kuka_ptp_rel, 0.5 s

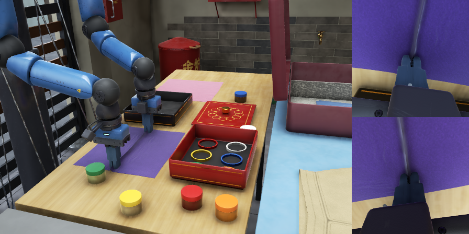R joints -1 -7 85 0 -78 -88, 373 -209 13, 0 0 -100, 100 -1 0, 2. L joints -31 1 77 0 -77 -60, 376 42 13, 0 0 -100, -100 1 0, 2. Torso joints 840. Base. Camera 838 -968 526, -31 87 -39, 95 32 -4

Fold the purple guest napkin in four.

R: PTP_REL {A1 -0.34, A2 -3.94, A3 10.84, A4 -0.03, A5 -6.77, A6 0.32}
R: GRIP(0.8)
L: PTP_REL {A1 -1.12, A2 -3.87, A3 11.27, A4 -0.04, A5 -7.28, A6 1.11}
L: GRIP(0.0)
